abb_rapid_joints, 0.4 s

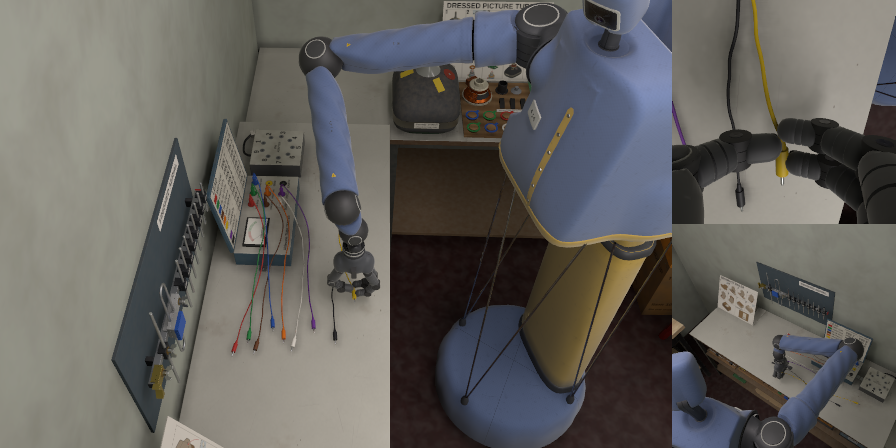R joints 80 24 -109 109 -69 -16 8, 608 -21 858, 0 3 -100, -97 26 1, 0, tips 0 -14 158, 15 4 160, -15 12 161. Torso joints 865. Base. Camera 897 1048 2503, -14 -62 -77, -97 24 -2
MoveAbsJ [79.6,24.2,-109.4,108.6,-68.6,-16.2,7.5], vmax, fine, tool0;
g_MoveTo 0.0;
Set_thumb [0.0,-13.6,158.4];
Set_index [15.2,4.0,160.2];
Set_middle [-15.2,12.4,160.8];
Set_torso [864.8];
Set_base [0.0,0.0,0.0];

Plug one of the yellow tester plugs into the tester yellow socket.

MoveAbsJ [79.3,33.0,-101.5,113.9,-63.7,-11.3,24.4], vmax, fine, tool0;
Set_thumb [0.0,0.5,149.4];
Set_index [15.2,-7.1,153.0];
Set_middle [-15.2,-1.8,152.8];
